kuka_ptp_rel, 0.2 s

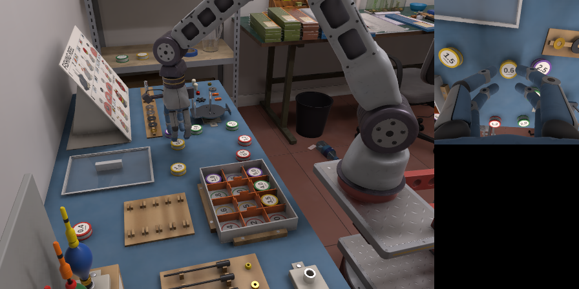R joints 28 28 102 0 51 56, 802 -257 55, -1 0 -100, 10 -99 0, 30, tips 18 -23 147, 18 23 147, -18 23 147, -18 -23 147. Torso joints 262. Camera 903 634 583, -20 -82 -54, -97 24 0

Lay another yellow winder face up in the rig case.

PTP_REL {A1 0.08, A2 0.25, A3 -0.53, A4 0.00, A5 0.27, A6 -0.08}
